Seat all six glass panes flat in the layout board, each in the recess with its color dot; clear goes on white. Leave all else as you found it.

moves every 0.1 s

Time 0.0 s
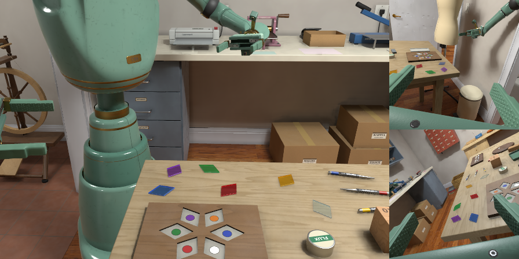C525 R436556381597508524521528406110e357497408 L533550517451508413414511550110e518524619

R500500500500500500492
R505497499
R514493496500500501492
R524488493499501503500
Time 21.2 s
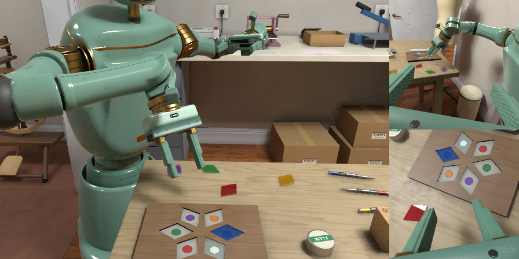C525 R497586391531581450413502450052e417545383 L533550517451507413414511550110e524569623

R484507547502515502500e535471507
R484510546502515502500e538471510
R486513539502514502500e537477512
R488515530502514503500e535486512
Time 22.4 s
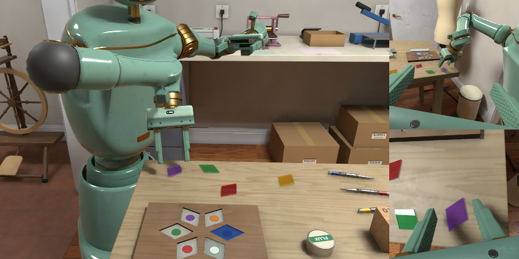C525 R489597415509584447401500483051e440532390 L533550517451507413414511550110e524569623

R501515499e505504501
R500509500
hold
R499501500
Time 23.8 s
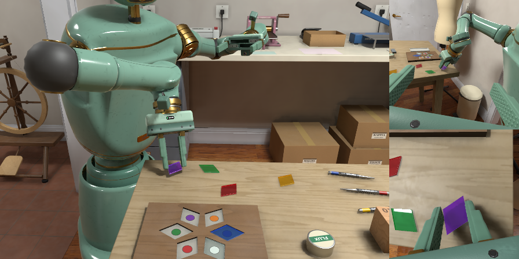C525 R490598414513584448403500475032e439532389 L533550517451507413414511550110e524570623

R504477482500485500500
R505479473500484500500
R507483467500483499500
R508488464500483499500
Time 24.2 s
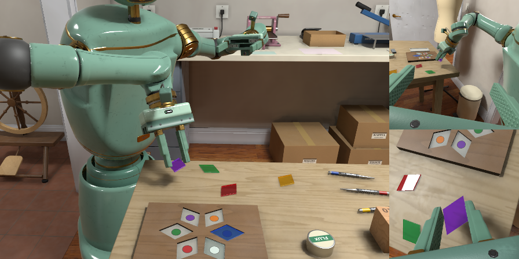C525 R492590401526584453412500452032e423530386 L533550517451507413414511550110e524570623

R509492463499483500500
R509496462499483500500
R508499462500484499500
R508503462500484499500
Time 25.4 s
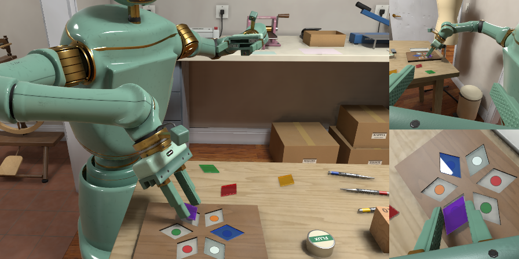C525 R499596371547584473450500413032e402542384 L533550517451507413414511550110e524570623

hold
hold
R502502499
R503505497e504497500
R502505498e503497500
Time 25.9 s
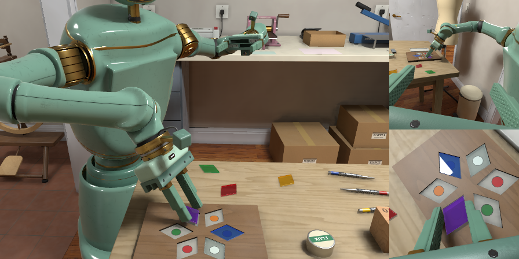C525 R500598370547584473450500413032e403542384 L533550517451507413414511550110e524569623

R501502499e501499500
Re500503499
R500500500
hold
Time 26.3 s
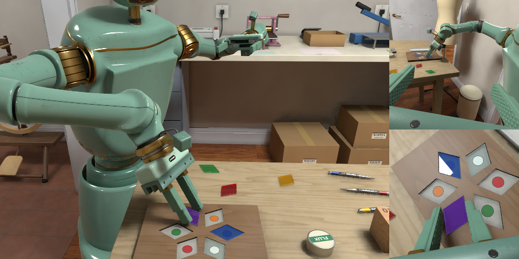C525 R501598370547584473450500413032e403542384 L533550517451507413414510550110e524570622

hold
hold
hold
R500499500500500500510
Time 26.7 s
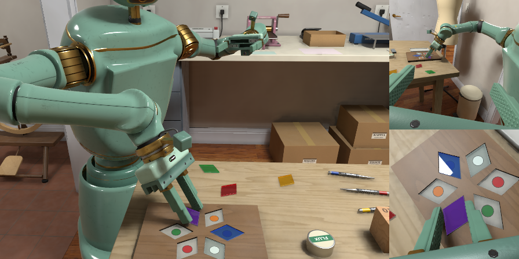C525 R501598370547584473450500413033e403542384 L533550517451507413414511550110e524570622

hold
hold
hold
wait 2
R500492504500497500503
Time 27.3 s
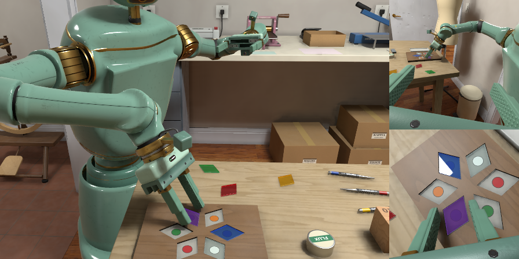C525 R501598370547584474451500413042e403542384 L533550517451507413414511550110e524570622

R501485509500495499504
R503481519500492499500
R506482529500490500503
R509485539500489500500
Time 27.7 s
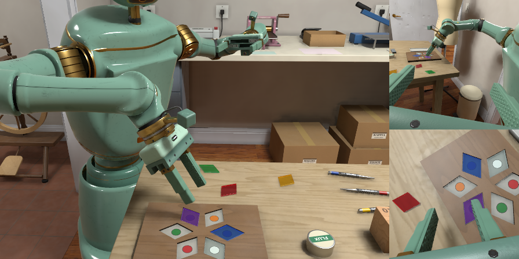C525 R503590380551584479462500407049e402540384 L533550517451507413414511550110e524570622

R509489545500489500500e510492500
R510494548500489499500e513491500
R510497548500489499505
R510503548500489500500
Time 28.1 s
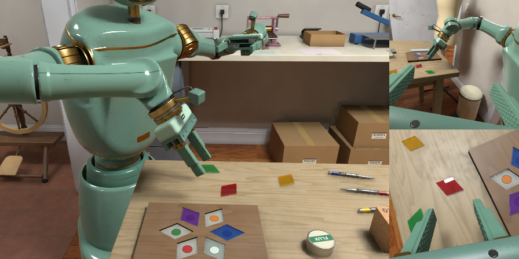C525 R507588400554583487478500403054e408536384 L533550517451507413414511550110e524570623

R509507547500489500500
R508510541501489499500
R506512533501489499500
R504512521500491499500
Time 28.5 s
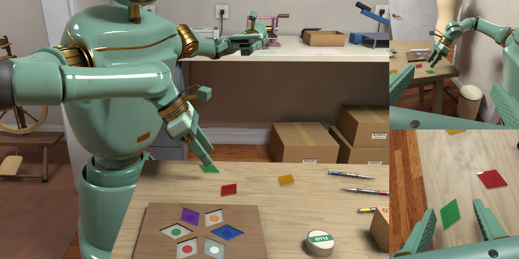C525 R511593416556583496493500400054e416537384 L533550517451507413414511550110e524570623

R502511512500494500500
R500507506
hold
hold
hold
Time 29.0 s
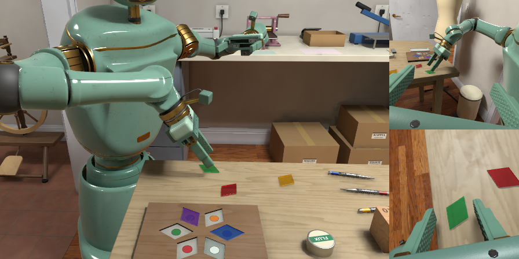C525 R511596419556583498497500400054e418539383 L533550517451507413414511550110e524570623

hold
hold
R500500499
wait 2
R499499500
hold
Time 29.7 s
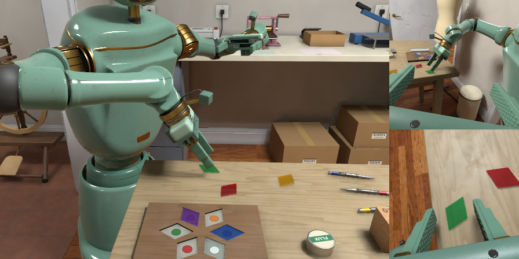C525 R511596418556583498497500400054e418539383 L533550517451507413414511550110e524570623

R500501500500500500492
R502508500
R503515500500500500488e506506500
R502515501e505504500
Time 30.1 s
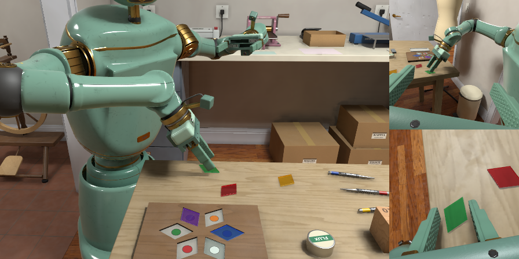C525 R512599418555583498497500400042e419541383 L533550517451507413414511550110e524570623

R500509501
hold
R499501500
hold
R499501500500500500478
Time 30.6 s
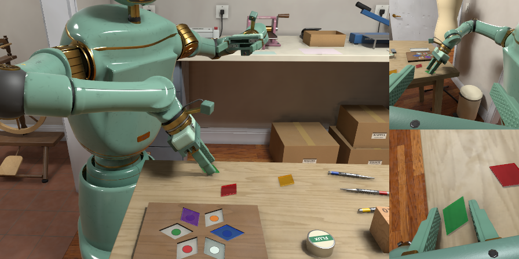C525 R512601418556583498497500400042e420541383 L533550517451507413414511550110e524569623

hold
hold
hold
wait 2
R499493498500498500504
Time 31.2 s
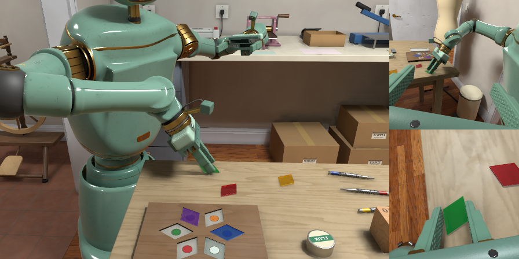C525 R512601418556583498497500400032e420541383 L533550517451507413414511550110e524569623

R498484494500495500500
R495477484500492500500
R491475474500490500500
R488477465500490500500
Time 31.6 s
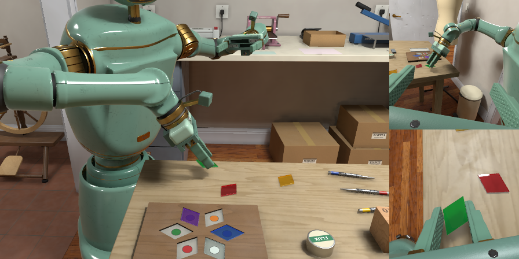C525 R510595413556583503506500400032e412539383 L533550517451507413414511550110e524570623

R486482458500490500500
R485488454500489500500
R484493452500489500500
R484497452499489500500
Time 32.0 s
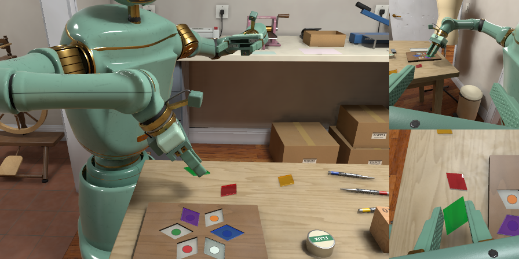C525 R503587392555583514523501403032e401540384 L533550517451507413414511550110e524570623

R484500452499489500500
R484504452500489500500
R484508454500489500500e504502499
R486513461499489500500
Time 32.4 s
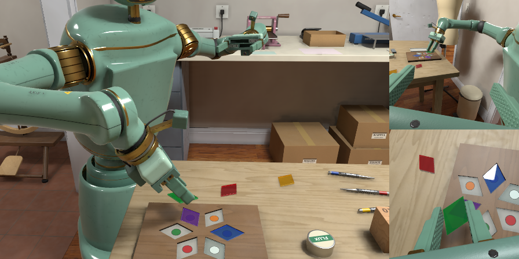C525 R497588374552582522537501407032e400542384 L533550517451507413414511550110e524570623

R489515468499490500500
R492515479499492500500
R496512489499494500500
R498507495
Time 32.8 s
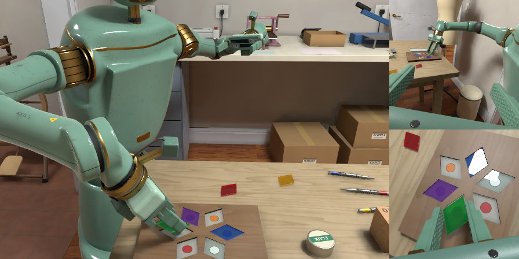C525 R493595362549582529550501413032e404544383 L533550517451507413414511550110e524570623

R499503499
hold
hold
hold
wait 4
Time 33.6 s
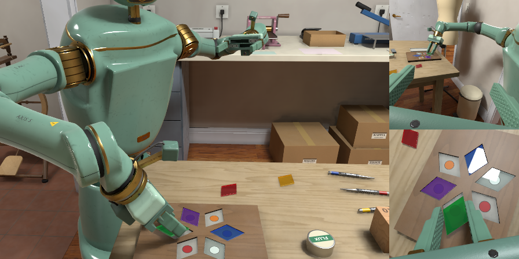C525 R493596362549582529551500414032e404545383 L533550517451507413414511550110e524570623

R502502503
R505504504500499500500
R504504503
R501503501
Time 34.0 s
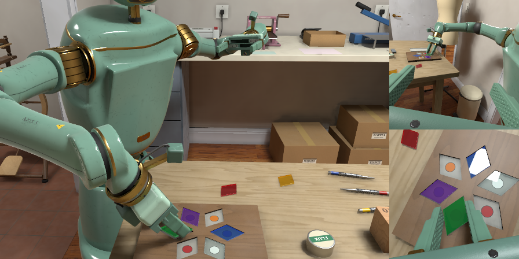C525 R494598363548582529551500414032e405545383 L533550517451507413414511550110e524570623

hold
hold
hold
R500500500500500500510
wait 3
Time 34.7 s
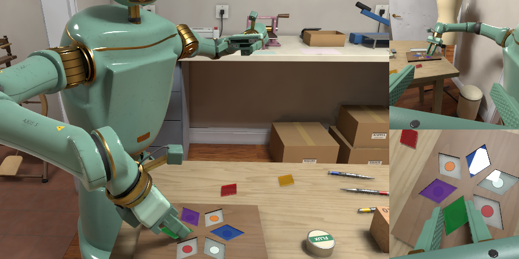C525 R494598362549582529551500414032e405545383 L533550517451507413414511550110e524570623

hold
hold
hold
hold
R502491503500501500500
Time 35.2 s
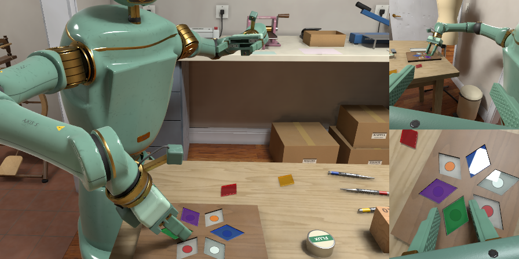C525 R494598362549582529551500414042e405545383 L533550517451507413414511550110e524570623

R507484506500502500503
R516480512500502499500
R526480518500503499500
R534483524500504499500
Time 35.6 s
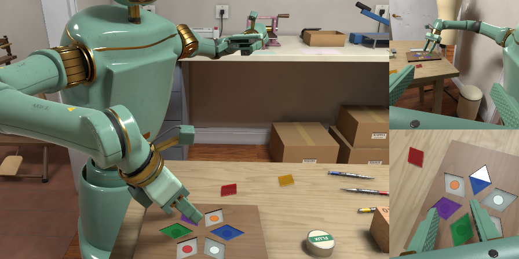C525 R501590367550582528548500412045e408543383 L533550517451507413414511550110e524570623

R539486528500504499503e524490500
R541490530501503499500
R541493531501503499500
R541496531500503499500
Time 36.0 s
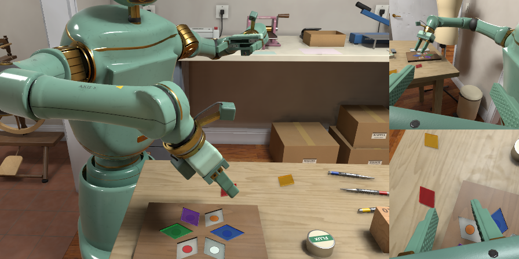C525 R519586380552581526544501410048e420539384 L533550517451507413414511550110e524570623

R541498530500504499504
R542501530500504499500
R542503530500503499500
R541506529500503498500
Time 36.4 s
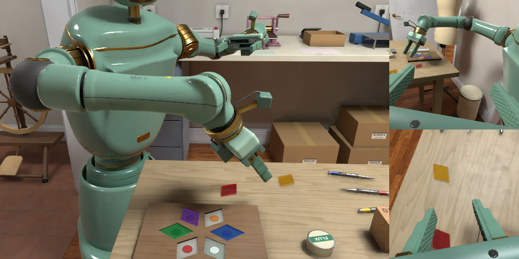C525 R537586393554581523539500408052e435539386 L533550517451507413414511550110e524570623

R539510529500504498500e537500513
R534513525500504499500
R528514520500504499500
R518515512
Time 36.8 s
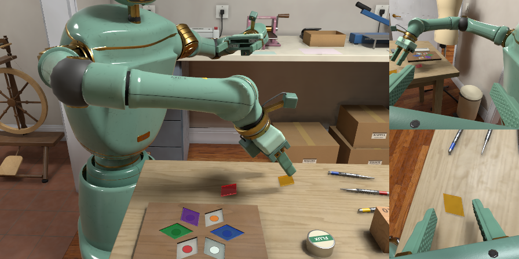C525 R552592404556580521534501406052e449540392 L533550517451507413414511550110e524569623

R509512506500502499500
R503506502
hold
hold
